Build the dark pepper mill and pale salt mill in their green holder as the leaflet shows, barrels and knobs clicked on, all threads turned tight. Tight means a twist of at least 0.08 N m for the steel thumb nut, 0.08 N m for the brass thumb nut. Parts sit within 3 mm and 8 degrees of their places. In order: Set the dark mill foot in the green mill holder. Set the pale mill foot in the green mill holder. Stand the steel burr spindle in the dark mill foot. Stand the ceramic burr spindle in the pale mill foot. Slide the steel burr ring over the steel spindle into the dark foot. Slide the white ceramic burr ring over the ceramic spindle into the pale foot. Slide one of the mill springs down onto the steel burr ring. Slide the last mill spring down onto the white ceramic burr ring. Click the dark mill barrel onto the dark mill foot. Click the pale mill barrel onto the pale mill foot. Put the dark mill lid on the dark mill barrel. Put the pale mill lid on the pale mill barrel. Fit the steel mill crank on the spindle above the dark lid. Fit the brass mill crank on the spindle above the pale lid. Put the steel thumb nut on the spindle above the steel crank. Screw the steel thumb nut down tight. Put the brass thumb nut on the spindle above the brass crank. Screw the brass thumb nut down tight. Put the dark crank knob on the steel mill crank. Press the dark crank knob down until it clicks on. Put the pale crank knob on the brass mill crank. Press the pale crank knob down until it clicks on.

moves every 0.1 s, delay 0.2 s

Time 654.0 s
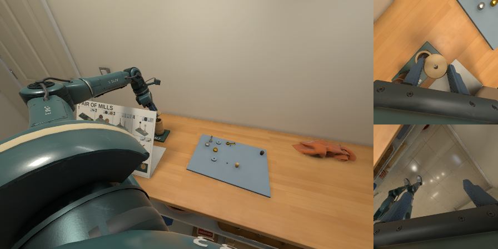C537 R657552188500600500568500427110e589493219 L457600403535593508524499403049e409545329 E547537

hold
hold
L500500500
L501500501
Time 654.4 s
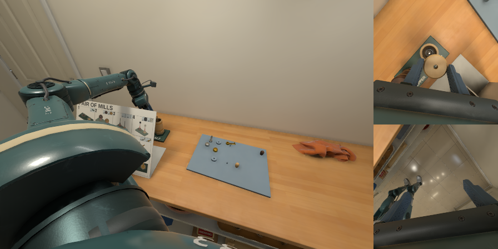C537 R657552188500600500568500427110e588493219 L453603403534594508523500403049e409545329 E547537

L505501506500500499500
L509501510500500498500
L511501512501500498500
L510501512501500498500
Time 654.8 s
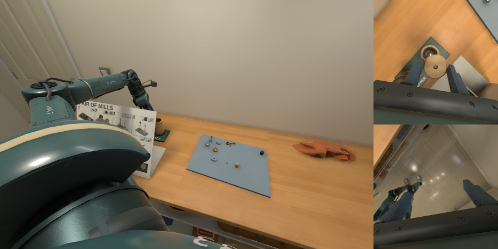C537 R657552188500600500568500427110e589493220 L454603405535593508524499403049e410545329 E547537

L506501508501500498500
L502501504
L501505501
L500510500
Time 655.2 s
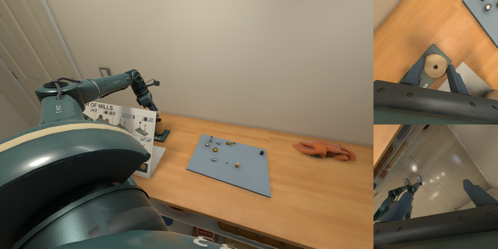C537 R657552188500600500568500427110e588493219 L458604409538592509523500403049e414546333 E547537

L500513500
L500513500
L500513500
L500512500
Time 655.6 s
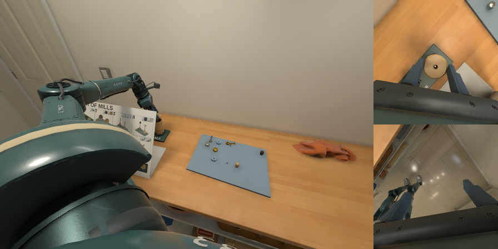C537 R657552188500600500568500427110e589493219 L458608409538592509523500403049e414546333 E547537

L500510500
L500508500
L500505500
hold
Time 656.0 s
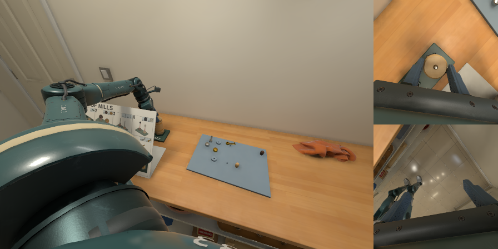C537 R657552188500600500568500427110e589493219 L458613409538592509524500403049e415547334 E547537

hold
L500501500500500500516
hold
hold
hold
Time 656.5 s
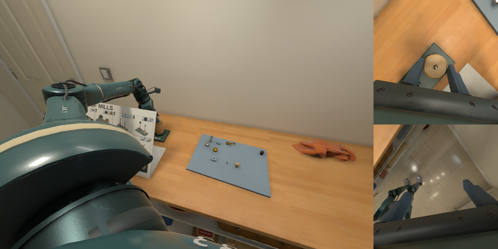C537 R657552188500600500568500427110e588493219 L458614409538592509524500403049e415547334 E547537

L500498500
L500491500
L502482500500499500500
L510473498500496501500
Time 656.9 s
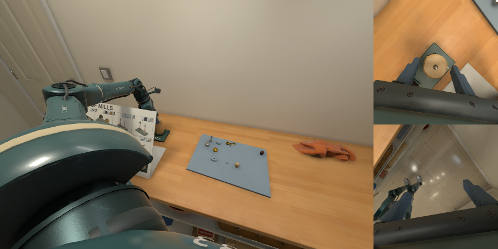C537 R657552188500600500568500427110e589493219 L458614409538592509524500403065e415547334 E547537

L521469496499492502463
L533483493499487503500
L543503491499483503500
L548515490498482503500
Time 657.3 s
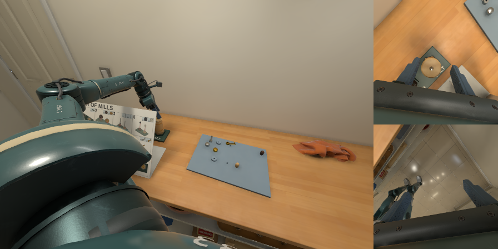C537 R657552188500600500568500427110e589493219 L462604408536593511529500404060e414546333 E547537

L548518489498481503500
Re500500499 L548519489498480503500e522503515
L548519489498480503500
L548517490498481502500
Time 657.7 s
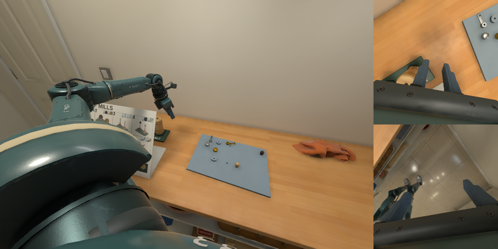C537 R657552188500600500568500427110e589493219 L481607404528595517553500415028e419548337 E547537

L547520488497481502500
L547519488497481502500
L547519488496480502500
L548519488496480502500
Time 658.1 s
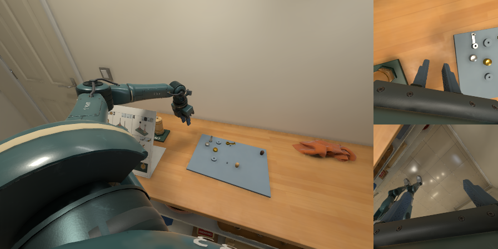C537 R657552188500600500568500427110e588492219 L504616399517596520577499436028e436550345 E547537

L548519488497481502500
L545519489497482501500
L539520490497484501500
L525520494498490500500
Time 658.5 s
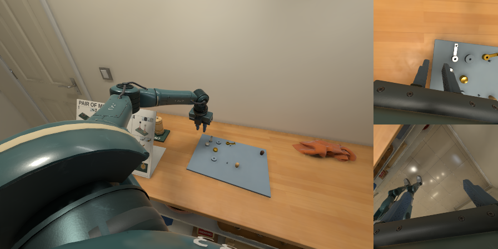C537 R657552188500600500568500427110e588492219 L522623394510598518590499456028e452554349 E547537

L511519497500495500500
L502512499
hold
hold
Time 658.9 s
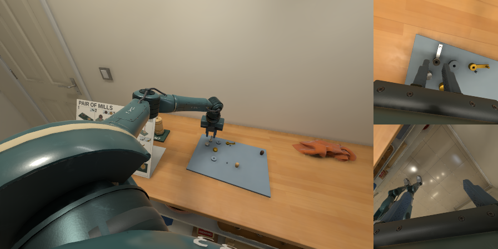C537 R657552188500600500568500427110e588492219 L533632391506598517596499472028e465559349 E547537

L501506501500502500500
L501512501500503500500
L500515500e506503500
L500513500
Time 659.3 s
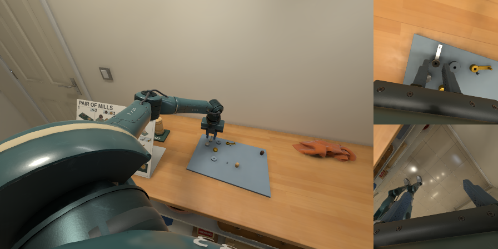C537 R657552188500600500568500427110e588492219 L534634391506598517596499471028e466559349 E547537

L501508500
L500505500
hold
hold
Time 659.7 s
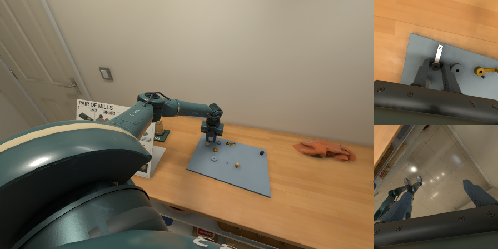C537 R657552188500600500568500427110e588492219 L534639391506598517595499470028e467561348 E547537

L500500500500500500483
hold
hold
hold
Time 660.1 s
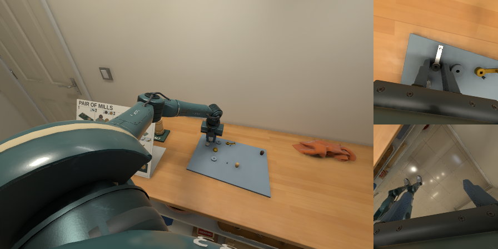C537 R657552188500600500568500427110e588492219 L534639391506598517595499470018e468561348 E547537

hold
L500500500500500500492
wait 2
L500492500
L500482500
L500468500
L499458500
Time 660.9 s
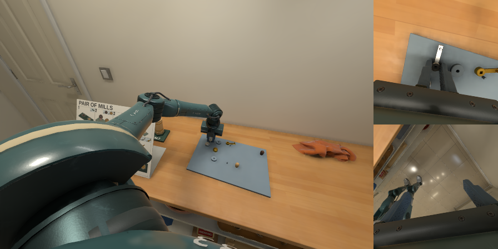C537 R657552188500600500568500427110e588492219 L534638391506598517595499470017e467561348 E547537

L494450502
L486450503
L474456505
L464463508
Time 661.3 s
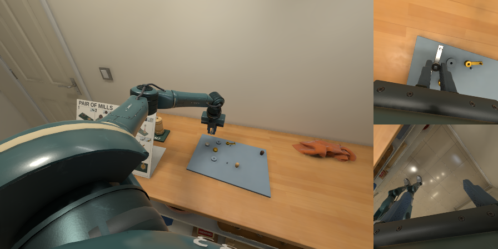C537 R657552188500600500568500427110e588492219 L533622392506598517595499470017e463554350 E547537

L455475510
L449485510499499501500
L447493510
L447496511
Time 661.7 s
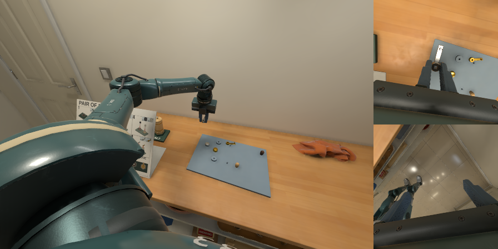C537 R657552188500600500568500427110e588492219 L515605395506598517595499470017e445547348 E547537

L446497511
L446497510
L447497510500499500500
L447497511
